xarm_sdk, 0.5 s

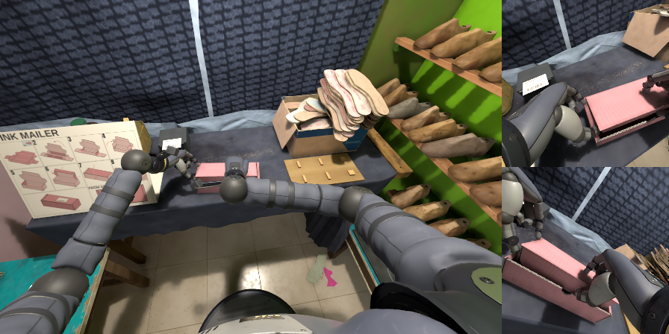R 552 -22 832, 34 -2 -94, 93 -15 34, 21, tips 15 22 125, 15 73 125, 7 44 68, -10 41 60, -22 41 55. L 601 116 825, -8 -46 -88, -99 15 1, 34, tips 15 -13 124, 15 -80 125, 6 -44 74, -10 -40 66, -21 -39 59. Base. Head -10 50. Camera 123 -13 1377, 64 -11 -76, -17 -98 0
right.set_servo_cartesian([552.4, -21.9, 832.2, 160.4, -1.7, 81.6])
right.set_gripper_position(188)
right.move_thumb(15.0, 22.4, 124.5)
right.move_index(14.6, 73.4, 125.0)
right.move_middle(6.6, 43.9, 67.7)
right.move_ring(-10.0, 41.4, 60.2)
right.move_little(-21.6, 40.6, 54.8)
left.set_servo_cartesian([600.8, 116.2, 825.1, 179.5, -28.1, -98.5])
left.set_gripper_position(303)
left.move_thumb(15.0, -12.8, 124.5)
left.move_index(14.8, -80.1, 125.5)
left.move_middle(6.2, -43.8, 74.1)
left.move_ring(-9.7, -40.3, 65.8)
left.move_little(-21.0, -39.1, 59.3)
base.move(0.0, 0.0, 0.0)
head.move(-10.1, 49.9)

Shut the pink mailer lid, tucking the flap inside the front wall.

right.set_servo_cartesian([544.0, -22.9, 825.4, 173.0, -1.1, 81.3])
right.set_gripper_position(246)
right.move_thumb(14.7, 17.0, 124.8)
right.move_index(14.5, 78.2, 125.5)
right.move_middle(6.7, 43.9, 67.8)
right.move_ring(-10.1, 41.9, 59.7)
right.move_little(-21.2, 40.6, 54.9)
left.set_servo_cartesian([600.2, 115.4, 815.7, 178.0, -28.0, -97.9])
left.set_gripper_position(297)
left.move_thumb(14.4, -13.8, 124.5)
left.move_index(13.9, -82.2, 125.8)
left.move_middle(6.2, -43.8, 74.2)
left.move_ring(-9.7, -40.2, 65.3)
left.move_little(-21.6, -39.2, 59.0)
